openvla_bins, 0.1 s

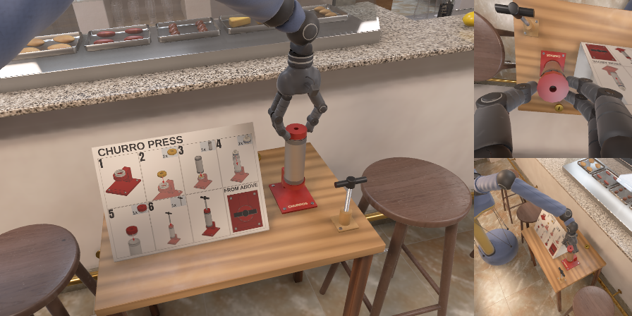R 158 -81 988, 4 82 58, -96 18 -20, 47, tips 0 -39 176, 15 32 179, -15 30 179. Base. Camera 758, -5 -82 -57

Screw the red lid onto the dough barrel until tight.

128 128 128 129 164 152 54 128 128 128 128 127 128 128 127 127 128 128 128
